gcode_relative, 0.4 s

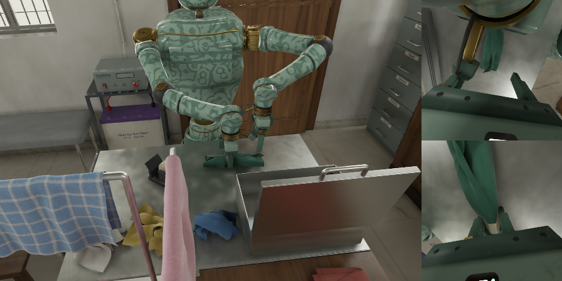R 500 100 16, 1 0 -100, 100 1 1, 29. L 483 206 98, 9 -8 -99, -100 0 -9, 90. Base. Camera 1381 25 769, -81 0 -59, 3 100 -3

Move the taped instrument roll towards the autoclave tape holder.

T1 G91 G1 X-0.6 Y0.8 Z0.0 A0.0 B0.3 C-0.1 S20.2
